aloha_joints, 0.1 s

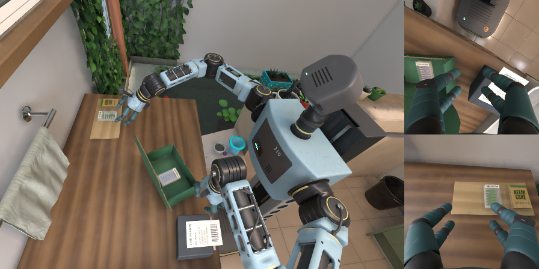R joints 91 63 -92 96 64 -57 131, 635 -331 95, 65 -2 -76, 0 -100 3, 66, tips 18 -41 131, 19 41 131, -19 41 131, -19 -41 131. L joints 96 45 -79 128 101 -96 17, 349 102 127, 3 -6 -100, -39 92 -7, 37, tips 19 27 131, 19 -27 131, -19 -27 131, -19 26 131. Torso joints 596. Base. Camera 523 307 743, -27 -59 -76, -96 20 18
[1.674, 0.788, -1.380, 2.231, 1.768, -1.667, 0.291, 0.33, 0.019, 0.027, 0.131, 0.019, -0.027, 0.131, -0.019, -0.027, 0.131, -0.019, 0.026, 0.131, 1.595, 1.103, -1.606, 1.683, 1.113, -0.993, 2.289, 0.59, 0.018, -0.041, 0.131, 0.019, 0.041, 0.131, -0.019, 0.041, 0.131, -0.019, -0.041, 0.131, 0.596, 0.000, 0.000, 0.000]

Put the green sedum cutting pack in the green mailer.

[1.676, 0.788, -1.379, 2.230, 1.771, -1.669, 0.291, 0.33, 0.019, 0.027, 0.131, 0.019, -0.026, 0.131, -0.019, -0.026, 0.130, -0.019, 0.026, 0.131, 1.544, 0.995, -1.616, 1.369, 1.162, -0.832, 2.165, 0.60, 0.018, -0.042, 0.131, 0.019, 0.041, 0.131, -0.019, 0.042, 0.131, -0.019, -0.042, 0.131, 0.596, 0.000, 0.000, 0.000]
